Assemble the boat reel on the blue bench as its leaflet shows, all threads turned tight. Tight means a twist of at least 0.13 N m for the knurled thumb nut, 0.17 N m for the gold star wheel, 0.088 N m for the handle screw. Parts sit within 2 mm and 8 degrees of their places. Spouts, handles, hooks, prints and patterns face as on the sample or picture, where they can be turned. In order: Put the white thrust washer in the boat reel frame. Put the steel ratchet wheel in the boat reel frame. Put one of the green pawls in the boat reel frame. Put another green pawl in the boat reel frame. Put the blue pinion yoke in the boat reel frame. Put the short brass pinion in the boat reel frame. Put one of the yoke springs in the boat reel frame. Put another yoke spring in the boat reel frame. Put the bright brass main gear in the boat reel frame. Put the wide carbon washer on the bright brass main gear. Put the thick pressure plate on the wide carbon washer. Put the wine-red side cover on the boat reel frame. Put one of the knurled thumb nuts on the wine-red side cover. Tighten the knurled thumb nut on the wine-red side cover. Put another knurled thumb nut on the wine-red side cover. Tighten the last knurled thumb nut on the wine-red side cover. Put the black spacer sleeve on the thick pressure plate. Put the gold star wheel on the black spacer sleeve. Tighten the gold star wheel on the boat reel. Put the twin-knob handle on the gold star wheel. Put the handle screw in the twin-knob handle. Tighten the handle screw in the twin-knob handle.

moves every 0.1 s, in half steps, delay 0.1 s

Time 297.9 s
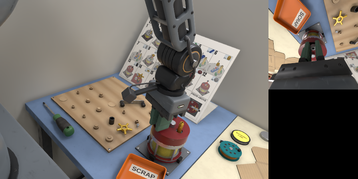C532 R527591349500600500448500585015e485474318

R500500500500544500500
R500500500500544500500
R500500500500542500500
R500500500500540500500
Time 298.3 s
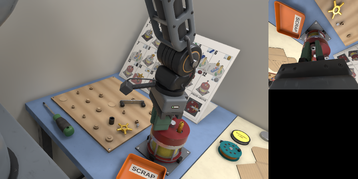C532 R527591349500600500477500597015e485474318

R500500500500526500500
hold
R500500500500504500500
hold
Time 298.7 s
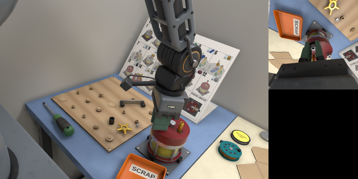C532 R527591349500600500494500600016e485474318

R500500500500502500510
R500500500500502500506
hold
hold
hold
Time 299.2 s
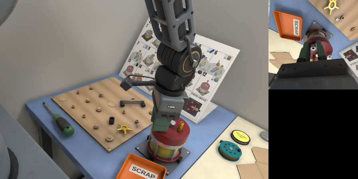C532 R527591349500600500495500600026e485474318

hold
hold
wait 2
R500490500
R500476500
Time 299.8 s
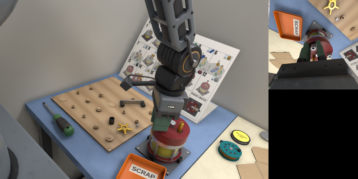C532 R527591349500600500495500600022e485474318

R496456501500496500500
R493446506500490500508
R486468511500478500500
R479498517500468500500
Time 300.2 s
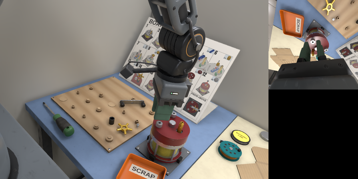C532 R526582350500600500490500599022e481470315

R476514522500464500500
R476518522500464500500
R476518520500464500500
R478518519500462500500
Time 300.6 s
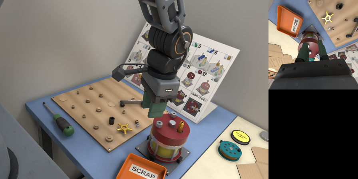C532 R521585354500600500463500593030e479470318

R478516519500462500500
R476516520500464502500
R476518520500464502500
R476518522500464500500
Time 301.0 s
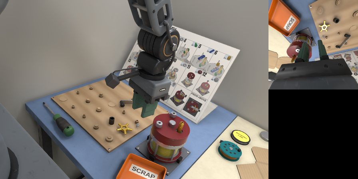C532 R516588358500600500441500581030e478471321

R476518522500462500500
R476518520500462500500
R476518520502464500500
R476516520502464500500
